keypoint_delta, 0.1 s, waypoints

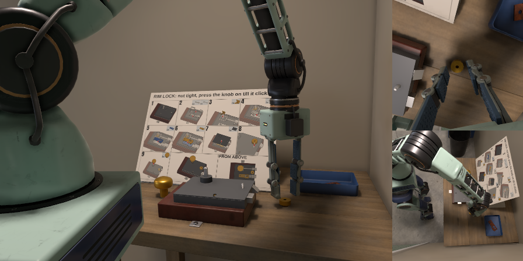R 195 258 699, 1 100 0, 96 -1 26, 37. Base. Camera 304, -1 16 99, 100 5 0

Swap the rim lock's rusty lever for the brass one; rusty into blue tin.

R499520500 B500499500
